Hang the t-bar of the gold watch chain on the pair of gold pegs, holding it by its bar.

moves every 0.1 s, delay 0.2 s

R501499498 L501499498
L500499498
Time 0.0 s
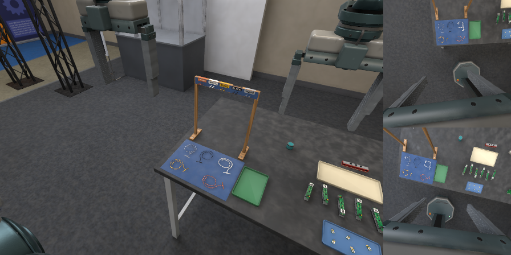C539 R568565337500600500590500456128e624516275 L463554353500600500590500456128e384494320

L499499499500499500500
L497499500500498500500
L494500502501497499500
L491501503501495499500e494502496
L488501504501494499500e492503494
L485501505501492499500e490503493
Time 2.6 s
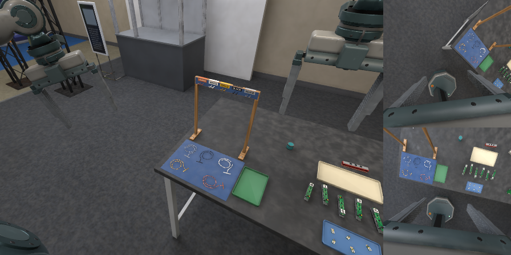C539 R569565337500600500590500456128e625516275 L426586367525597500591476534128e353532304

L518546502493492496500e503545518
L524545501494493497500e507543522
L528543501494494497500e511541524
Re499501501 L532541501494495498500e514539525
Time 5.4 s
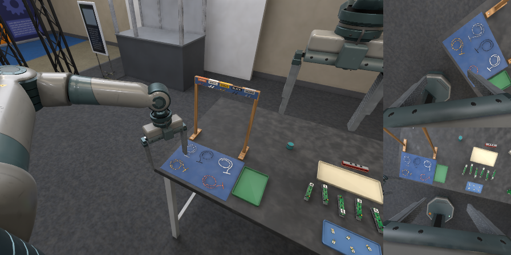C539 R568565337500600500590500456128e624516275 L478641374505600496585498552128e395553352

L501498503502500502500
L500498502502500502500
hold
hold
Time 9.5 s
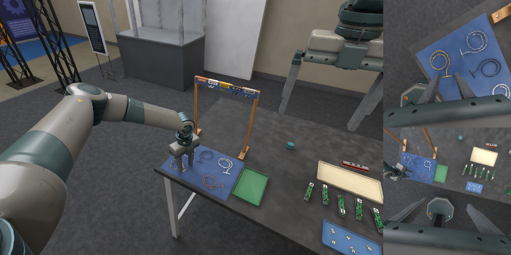C539 R568565337500600500590500456128e624516275 L492680396500600500579500562049e425571362

L500505499
L500505499
L500506498
L500499499
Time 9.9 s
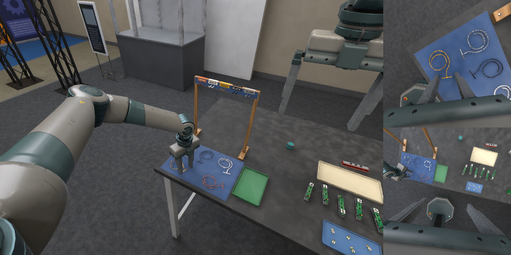C539 R568565337500600500590500456128e624516275 L492682396500600500579500562049e426572362

hold
hold
hold
hold
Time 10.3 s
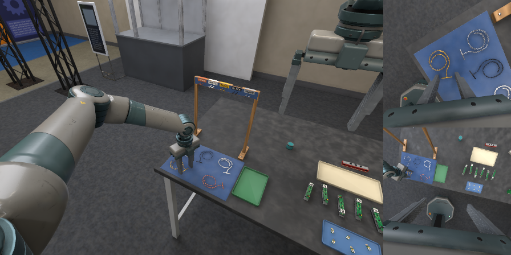C539 R568565337500600500590500456128e624516276 L492683397500600500579500562049e426572362

hold
L499499498500500500497
L499499498500500500496
hold
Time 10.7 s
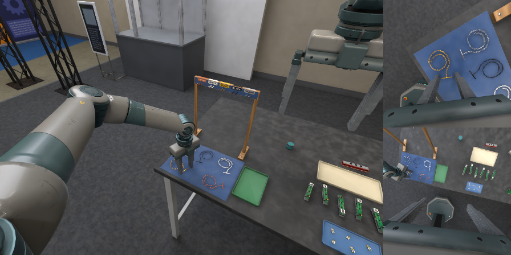C539 R568565337500600500590500456128e624516275 L492682396500600500579500562049e426572362

L500499499500500500497
hold
L501499499500500500497
hold
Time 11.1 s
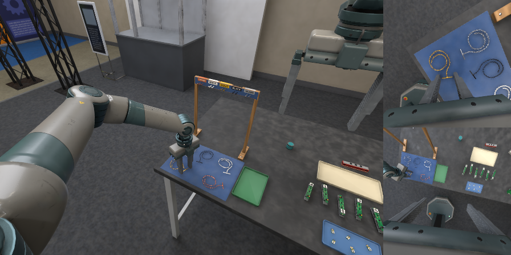C539 R568565337500600500590500456128e624516275 L492682396500600500579500562042e426572362

L500499499500500500497
hold
L500499499501500500497
hold
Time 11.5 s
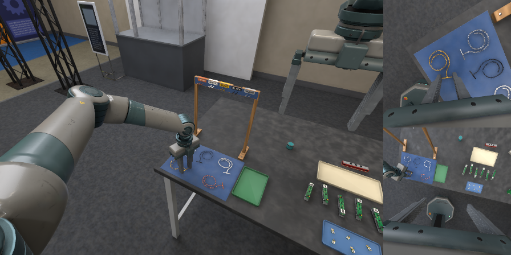C539 R568565337500600500590500456128e624516275 L492682396500600500579500562036e426572362

L500499498500500500497
L500499498500500500500
hold
hold
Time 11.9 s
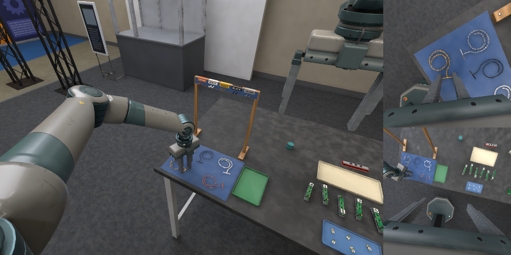C539 R568565337500600500590500456128e624516275 L492682396500600500579500562034e426572362

L500494499
L500488499
L501475499
L501464499500502500500
L501450499501505500500e494473502
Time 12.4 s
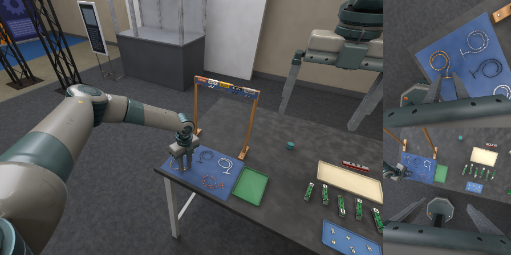C539 R568565337500600500590500456128e624516275 L492681396500600500579500562034e425572362

L500440499502509501500
L500432499503514502500
L500428499503519503500
L499427500504522503500e493462498
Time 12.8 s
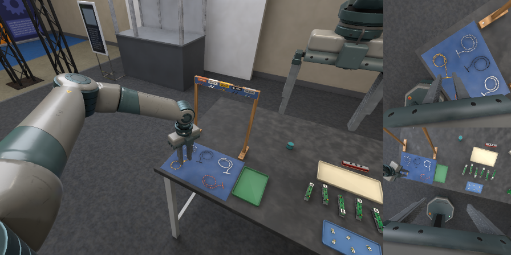C539 R568565337500600500590500456128e624515275 L492664396500600502583499556034e422563362

L500427500504523503500e494462497
L500427500504524502500e494463496
L501427500504524502500e494465495
L503427502505524502500e494467494
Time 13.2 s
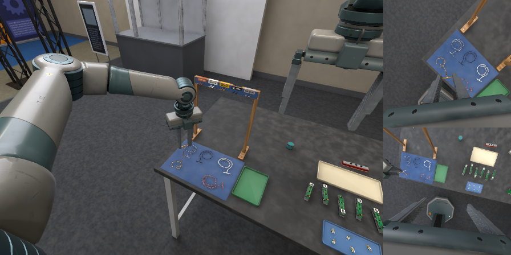C539 R568565337500600500590500456128e624515275 L492640397498600507594499534034e417550361

L506427504505524501500e499469495
L510431508505524501500e504471496
L515436512505524501500e510474498
L521445516505524500500e515479500
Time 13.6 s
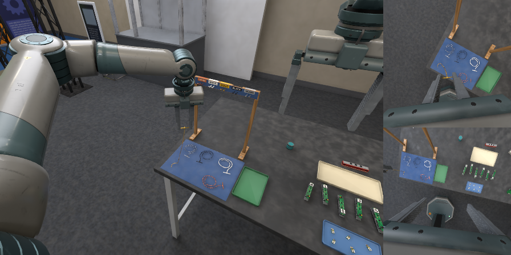C539 R568565337500600500590500456128e624516275 L493617398500599513600499507034e414539359

L526454520505524500500
L531465525505523499500
L535474529506523499500
L540484532506522498500
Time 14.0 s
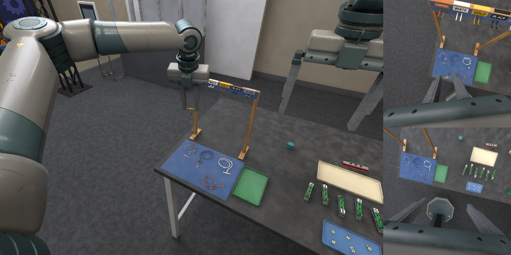C539 R568565337500600500590500456128e624516275 L499599404504598518598500479034e417531358

L542491534505520499500e542503509
L541496533504516499500e546505509
L538498531503511499500e546505507
L533499527e545506506
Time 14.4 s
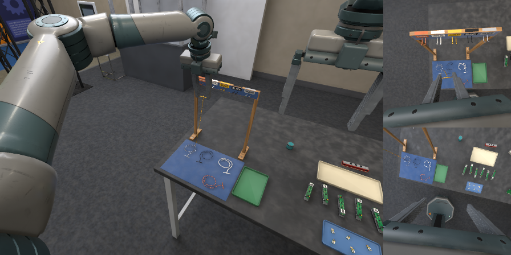C539 R568565337500600500590500456128e624516275 L511594413510597521591500458034e428530360

L529498523
L523499518
L518499514
L513499510
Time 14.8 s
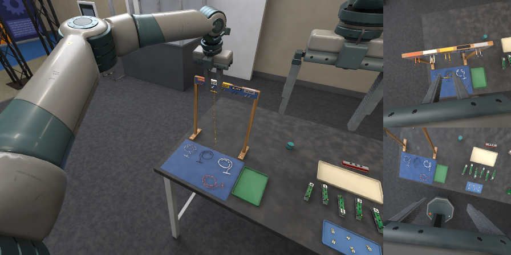C539 R568565337500600500590500456128e624515275 L523594424513597521586500449034e441531362

L508499506
L504499503
hold
hold
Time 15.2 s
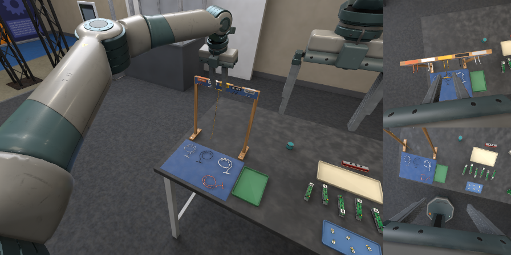C539 R568565337500600500590500456128e624515275 L528594428513597522586500449034e449533362

hold
hold
L500499498
hold
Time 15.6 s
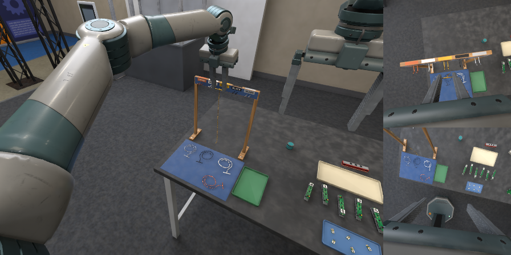C539 R568565337500600500590500456128e624515275 L528594428513597522586500449034e450533362

hold
hold
hold
hold
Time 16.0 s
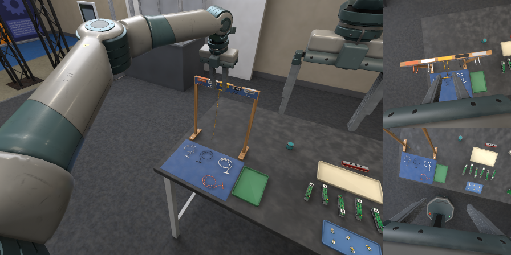C539 R568565337500600500590500456128e624515275 L528594428513597522586500449034e450533362

hold
hold
hold
hold
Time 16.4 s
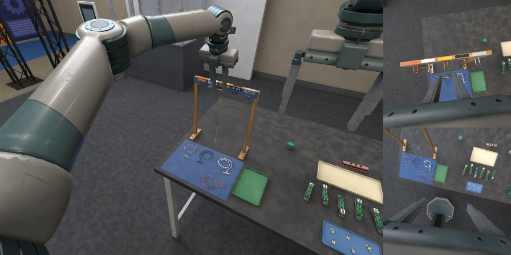C539 R568565337500600500590500456128e624515275 L528594428513597522586500449034e450533362

hold
hold
hold
hold
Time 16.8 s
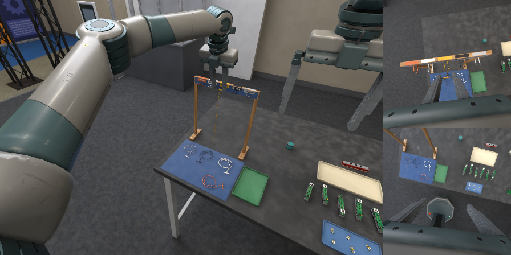C539 R568565337500600500590500456128e624515275 L528594428513597522586500449034e450533362

hold
hold
hold
hold
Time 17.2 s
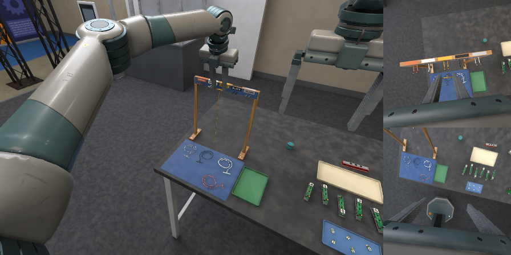C539 R568565337500600500590500456128e624515275 L528594428513597522586500449034e450533362

hold
hold
hold
hold
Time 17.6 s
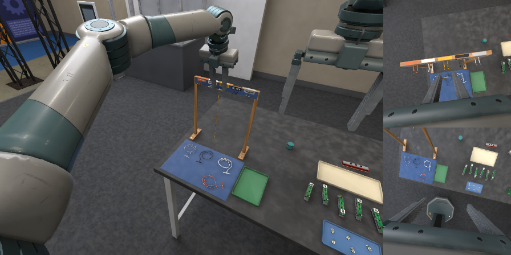C539 R568565337500600500590500456128e624515275 L528594428513597522586500449034e450533362

hold
hold
hold
hold
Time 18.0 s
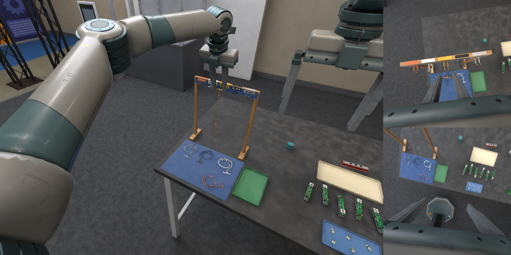C539 R568565337500600500590500456128e624515275 L528594428513597522586500449034e450533362

hold
hold
hold
hold
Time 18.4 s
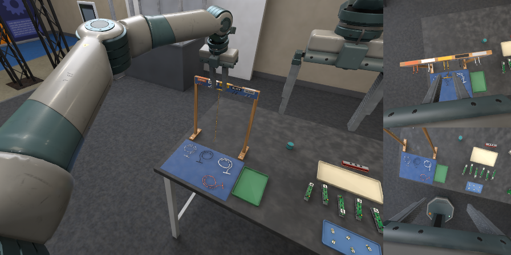C539 R568565337500600500590500456128e624515275 L528594428513597522586500449034e450533362

L501499501500501500500
L503500503
L505502507
L507502509500501500500
L509502511
L509501511501501500500
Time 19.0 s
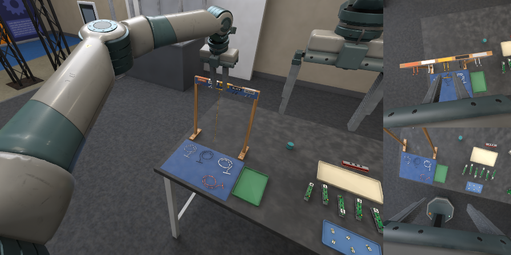C539 R568565337500600500590500456128e624516275 L529594429513597522586500449034e452533362

L508501510
L507501509
L504503507
L503504504
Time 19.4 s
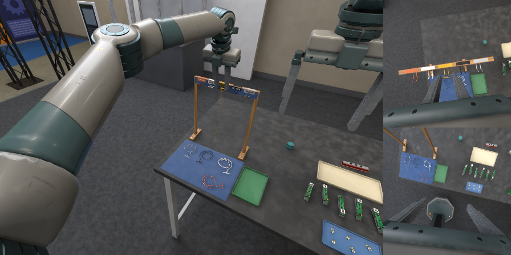C539 R568565337500600500590500456128e624515275 L531595433513597522585500448034e458535362

L501505502
L500505500
L500503498
hold
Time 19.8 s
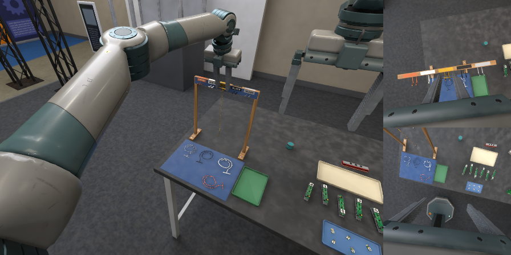C539 R568565337500600500590500456128e624515275 L533597436513597522585500448034e461537362

hold
hold
hold
hold
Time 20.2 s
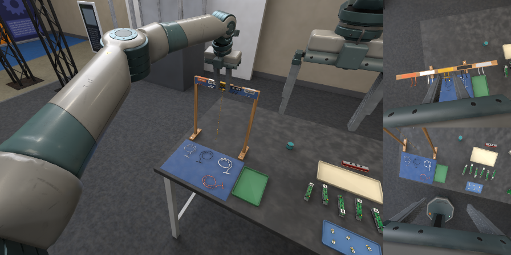C539 R568565337500600500590500456128e624515275 L533598436513597522585500448034e461537362

L499499498
L498499498
hold
hold
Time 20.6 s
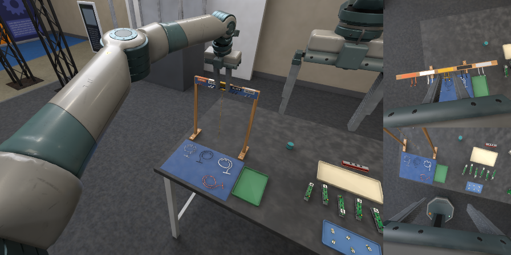C539 R568565337500600500590500456128e624515275 L533598436513597522585500448034e461537362

hold
hold
hold
hold
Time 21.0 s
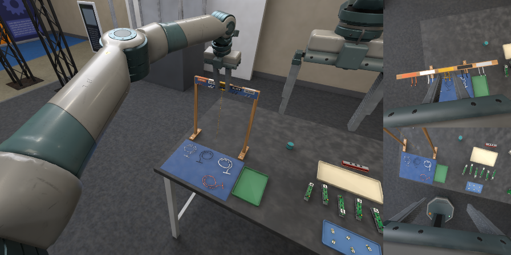C539 R568565337500600500590500456128e624515275 L533598436513597522585500448034e460537362

hold
hold
hold
hold
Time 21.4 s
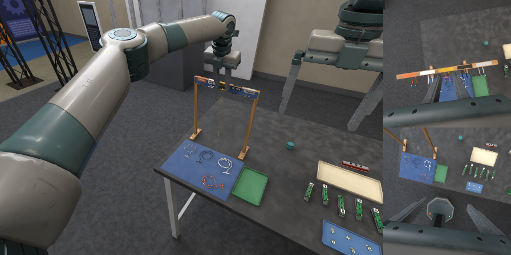C539 R568565337500600500590500456128e624515275 L532598436513597522585500448034e460537362

hold
hold
hold
hold
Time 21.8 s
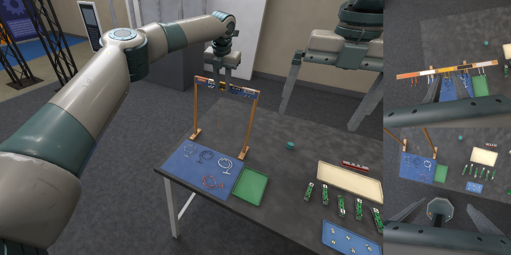C539 R568565337500600500590500456128e624515275 L532598436513597522585500448034e460537362

hold
hold
hold
hold
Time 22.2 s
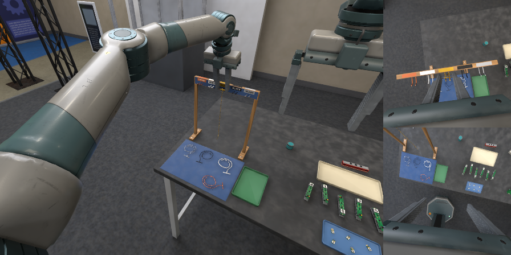C539 R568565337500600500590500456128e624515275 L532598436513597522585500448034e460537362

hold
hold
hold
hold
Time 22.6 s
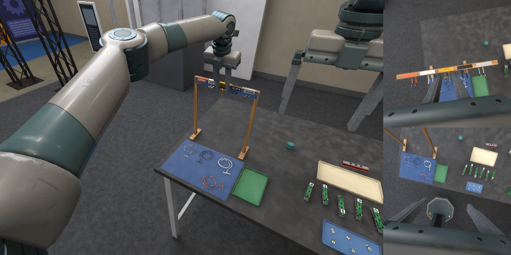C539 R568565337500600500590500456128e624515275 L532598436513597522585500448034e460537362

hold
hold
hold
hold
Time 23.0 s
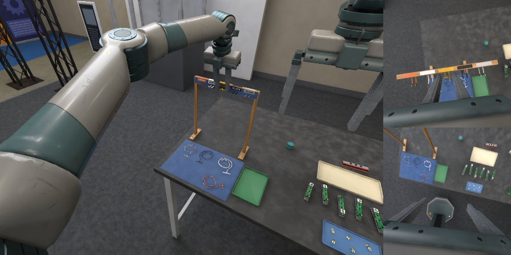C539 R568565337500600500590500456128e624515275 L532598436513597522585500448034e460537362

hold
hold
hold
hold
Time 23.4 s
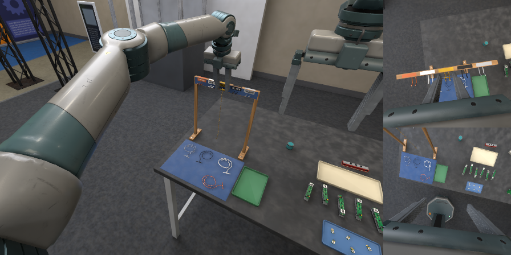C539 R568565337500600500590500456128e624515275 L532598436513597522585500448034e460537362

L500499498500500500518
hold
hold
hold
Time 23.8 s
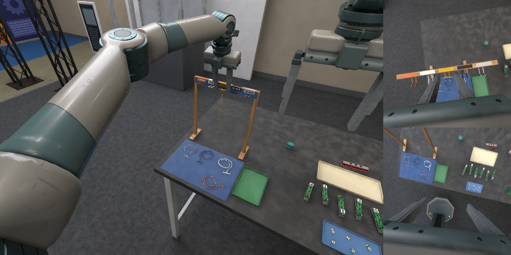C539 R568565337500600500590500456128e624515275 L532598436513597522585500448045e460537362

L499498498
L498495496
L496491493
L494486488e492491499
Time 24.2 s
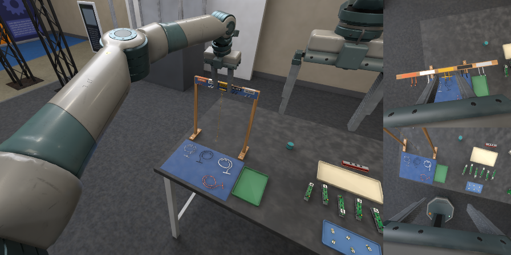C539 R568565337500600500590500456128e624515275 L532598436513597522585500448052e461537362

L491481484e485487498
L487476477e477484498
L482474471e470484498
L479473465e465483497
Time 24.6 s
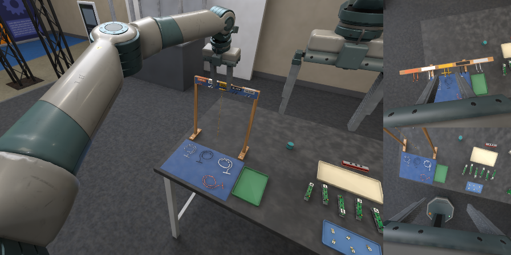C539 R568565337500600500590500456128e624515275 L531594433514596523585500448052e456534362

L478475463e464483495
L479477466e469487495
L482481471e476491496
L487485478e484494497
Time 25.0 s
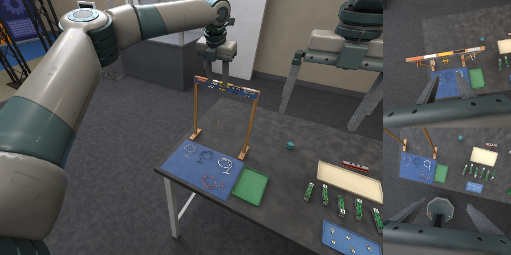C539 R568565337500600500590500456128e624516275 L525586423514596523585501448052e444528361

L492490484
L496494490
hold
hold
